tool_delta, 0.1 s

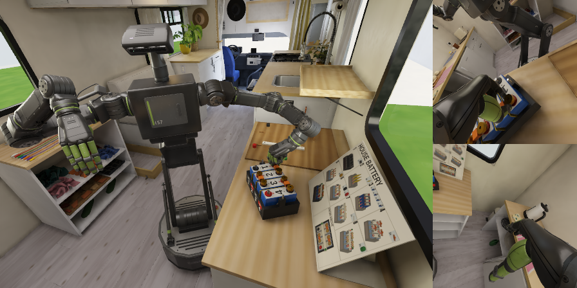R -391 344 469, -1 100 0, 56 0 -83, 96, tips 15 -12 123, 21 106 124, 4 106 125, -13 107 122, -28 104 102. L 235 597 695, -1 100 -2, 100 1 -7, 3, tips 16 -37 123, 15 -64 124, 7 -45 63, -10 -43 56, -22 -41 51. Base. Camera 726, -4 56 83, 100 7 0

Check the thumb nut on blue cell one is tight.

R500500500t500500500 L504499499499501503502t500502500i500497500m500500500r500500500l500500500
